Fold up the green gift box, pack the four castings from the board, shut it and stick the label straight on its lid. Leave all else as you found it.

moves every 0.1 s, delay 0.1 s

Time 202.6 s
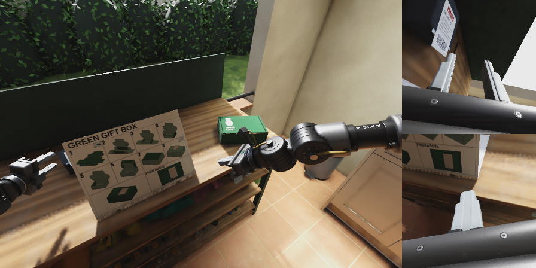C539 R518618358437564544557499582000e615544312 L361621366503527596516405526039e342559255 E503539

L508535516498497485500e509519528
L506529517502497487500e512524530
L504526515506496489500
L503524514510496491500
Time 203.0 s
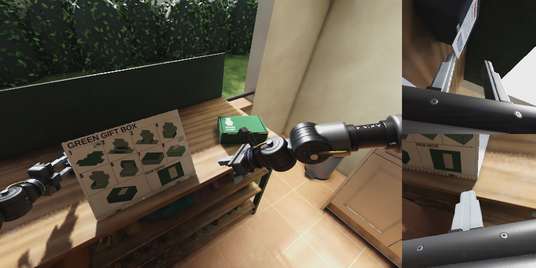C539 R518618358437564544557499582000e615544311 L364635373505525597496403526039e346567267 E503539

L502521515511496494500
L502514516508497497500
L501505516504498499500
L500500515
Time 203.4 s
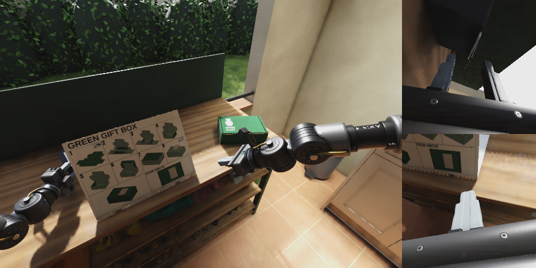C539 R518618358437564544557499582000e615544311 L365643379502513599487402513039e353581278 E503539

L500500515501500501500
L500500510
hold
L500500500
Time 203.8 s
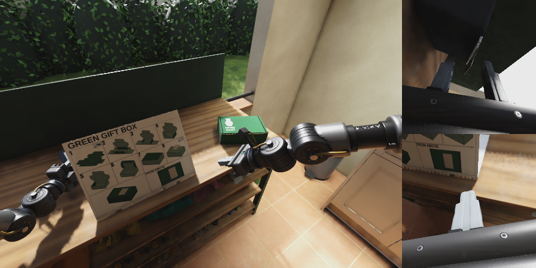C539 R517618358437564544557499582000e615544311 L365643384502512599488401512039e356583281 E503539

hold
hold
hold
hold
L501500500
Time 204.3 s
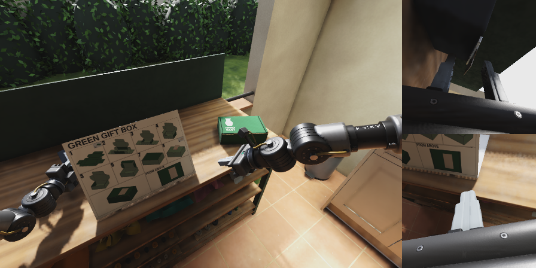C539 R517618358437564544557499582000e615544311 L365643384502512599488402512039e356583281 E503539

L501500499
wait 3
L500500500500500500460
hold
hold
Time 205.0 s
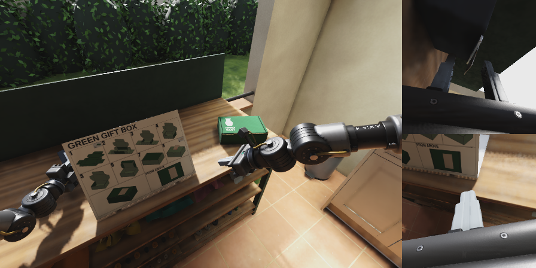C539 R518618358437564544557499582000e615544311 L365643384502512599488402512039e356583281 E503539

hold
hold
hold
hold
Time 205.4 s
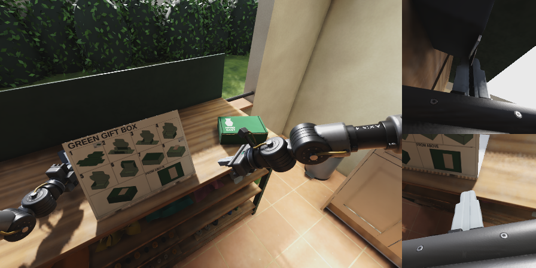C539 R517618358437564544557499582000e615544312 L365641384502511599488401511000e356583282 E503539

hold
L499493501498500499500
L497471503496500497500e485470490
L496449504495500496500e478456481
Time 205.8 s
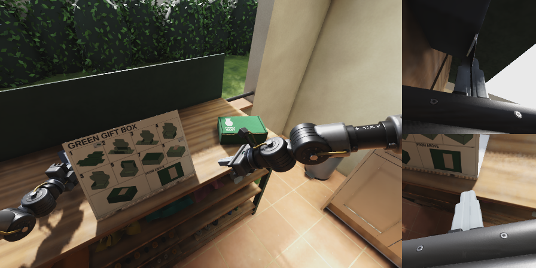C539 R517618358437564544557499582000e615544311 L365641384502512599488401512000e355582281 E503539

L497441503495500495500e479456476
L499439500496501496500
L500441500498504498500
L500441501499505499500
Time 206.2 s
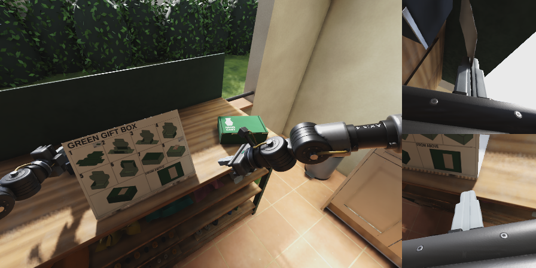C539 R517618358437564544557499582000e615543311 L364618386502518598482403518000e347565272 E503539

L500442501500505500500
L501442499500505500500
L501441496500505500500
L501441493500505500500
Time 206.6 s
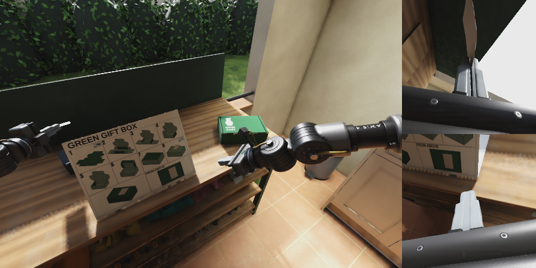C539 R518618358437564544557499582000e615543311 L364594385509518598483403520000e343557261 E503539

L501443490500505500500
L500443489500505500500
L500443489500505500500
L500455491500504500500
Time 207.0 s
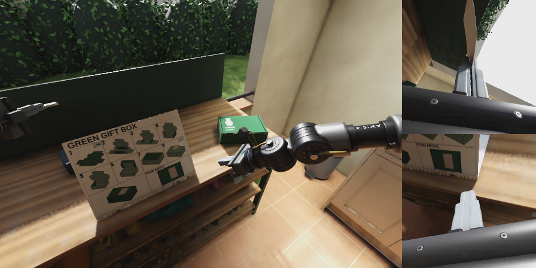C539 R518618358437564544557499582000e615543311 L364570382516518597485403520000e341554252 E503539

L501478495
hold
L500500501
hold
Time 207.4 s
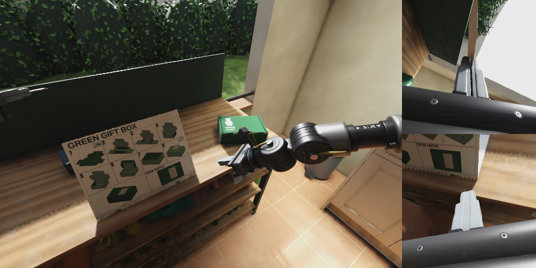C539 R517618358437564544557499582000e615543311 L364558379519518596485403521000e341553251 E503539

L500500500
B500500495
B500500486
B500500474
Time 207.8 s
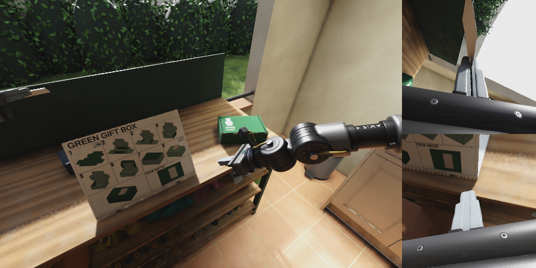C539 R518618358437564544557499582000e615543311 L364558379519518596485403521000e341553251 E503539

R502500500 L502500502 B500500464
L503500502 B500500455
R502500500 L503499501 B500500447
B500500438
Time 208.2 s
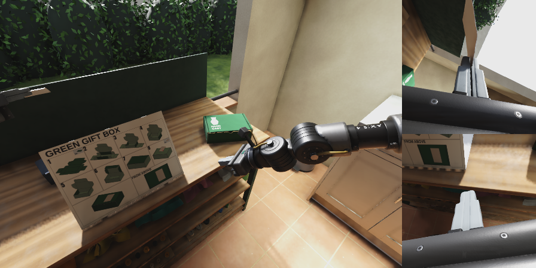C539 R518618358437564544557499582000e615543311 L364558380519518596485403521000e341553251 E503539

R502500500 B500500433
L501500500 B500500427
B500500425
L502499500 B500500422
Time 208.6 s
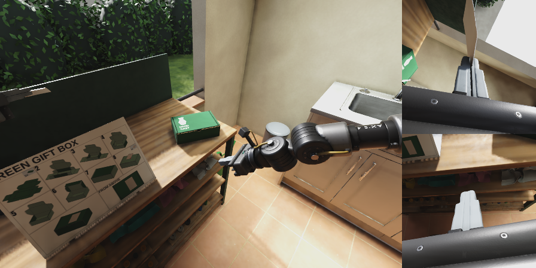C539 R518618358437564544557499582000e615543311 L365558380519518596485403521000e341553251 E503539

B500500421
B500500420
B500500423
B500500427
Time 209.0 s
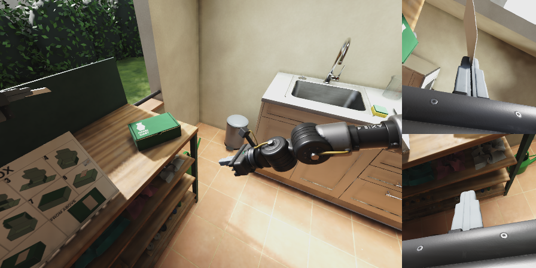C539 R518618358437564544557499582000e615543311 L365558380519518596485403521000e341552251 E503539

B500500430
B501500437
L499500499 B501500444
B500500452
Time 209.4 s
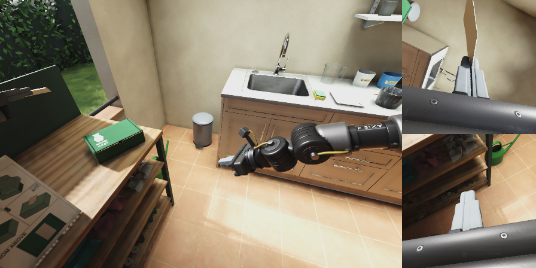C539 R518618358437564544557500582000e615543311 L365558380519518596485403521000e341552251 E503539

R499500500 B500500461
L498500498 B500500470
R498499499 L498500498 B500500481
B500500491
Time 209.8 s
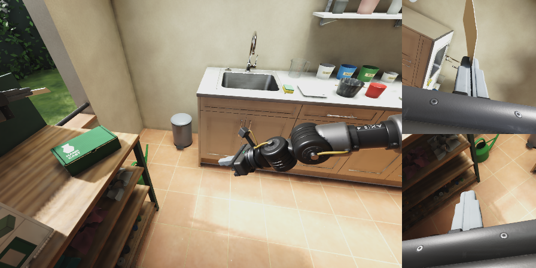C539 R518618358437564544557500582000e615544311 L365558380519518596485403521000e341553251 E503539

R498500500 L498500498 B503500499
B509500501
L500500501 B516500501
B524500500
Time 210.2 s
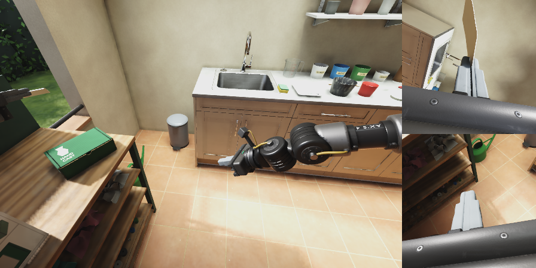C539 R518618359437564544557499582000e615544312 L364558380519518597485403521000e341553251 E503539

B531500499
B538500499
B544500500
B550500500
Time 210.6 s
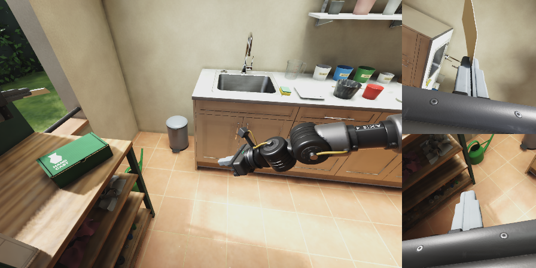C539 R517618358437564544557499582000e615544312 L364558380519518596485403521000e341553251 E503539

B555500500
B561500500
B563500500
B567500500
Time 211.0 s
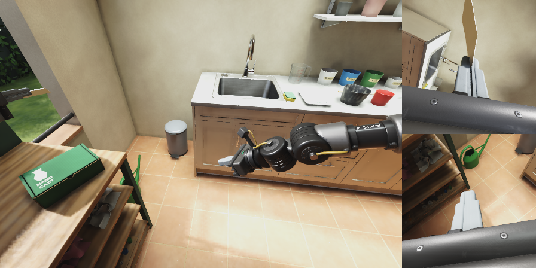C539 R518618358437564544557499582000e615544312 L364558380519518596485403521000e341553251 E503539

B570500500
B571500500
B571500500
B572500501
